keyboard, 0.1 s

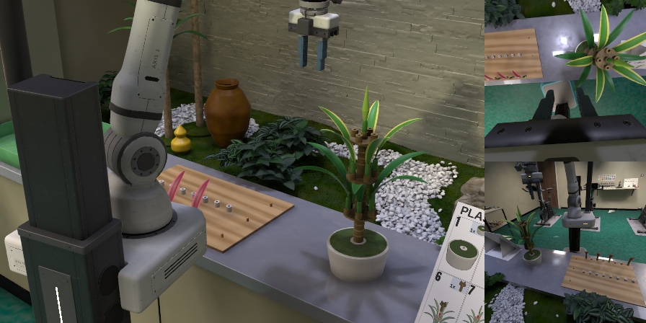R 157 460 1584, -1 100 1, 78 2 -63, 39. Base. Camera 999, -1 41 91, 100 2 0

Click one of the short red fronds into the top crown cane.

> a22 f16 w10
